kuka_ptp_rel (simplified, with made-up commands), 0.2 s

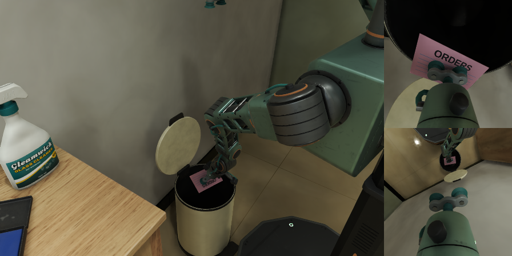R joints 150 -15 44 65 56 -77 -11, 519 35 1183, 0 0 -100, 0 100 0, 40. L joints 60 -14 20 51 27 24 6, 511 59 440, 50 5 -87, -11 99 -1, 0. Torso joints 611. Camera -172 737 1473, 59 -52 -61, -66 -75 -1

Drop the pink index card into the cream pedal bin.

R: PTP_REL {A1 -0.01, A2 -0.05, A3 -0.04, A4 -0.06, A5 -0.02, A6 -0.04, A7 0.00}
L: PTP_REL {A1 -0.08, A2 -0.06, A3 0.11, A4 -0.08, A5 0.19, A6 0.08, A7 0.16}
